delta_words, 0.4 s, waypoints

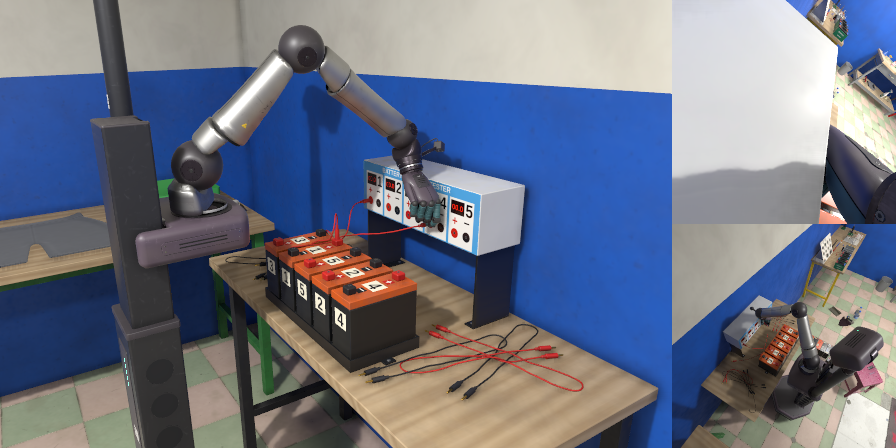R 214 446 1322, -5 98 18, 44 19 -88, 5, tips 14 33 106, 18 60 110, 7 45 63, -10 43 56, -22 42 51. Base. Camera 1502, -1 32 95, 100 2 0

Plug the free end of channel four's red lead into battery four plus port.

R left 7 up 24 near 9 tipaway 0 open 2t503498500i500502499m499499510r500497507l500498505 B500500500
